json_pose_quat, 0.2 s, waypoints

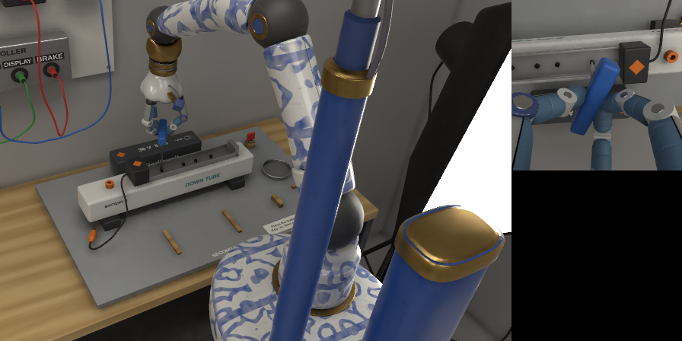R 538 112 1046, -1 3 -100, 52 86 2, 9, tips 0 -18 145, 6 8 142, -3 8 141. Base. Camera -475 548 1797, 65 -46 -61, -50 -86 11
{"arm": {"position": [0.538, 0.112, 1.046], "rotation": [0.007, -0.268, -0.963, -0.013], "gripper": 0.009, "thumb": [0.000, -0.018, 0.145], "index": [0.006, 0.008, 0.142], "middle": [-0.003, 0.008, 0.141]}, "base": [0.000, 0.000, 0.000]}

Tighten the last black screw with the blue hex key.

{"arm": {"position": [0.538, 0.110, 1.045], "rotation": [0.004, -0.501, -0.865, -0.014], "gripper": 0.035, "thumb": [0.000, 0.018, 0.119], "index": [-0.026, -0.015, 0.105], "middle": [0.026, -0.015, 0.107]}}
